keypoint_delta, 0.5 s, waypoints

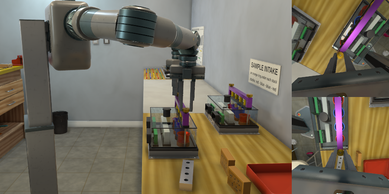R 158 283 1056, 0 100 0, 98 0 -19, 27. L 156 284 1348, 0 100 0, -73 0 -68, 27. Base. Camera 483, 0 22 98, 100 0 0

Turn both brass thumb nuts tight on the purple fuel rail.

R500501500486500496513499502 L501500499493501489504501514 B500500500
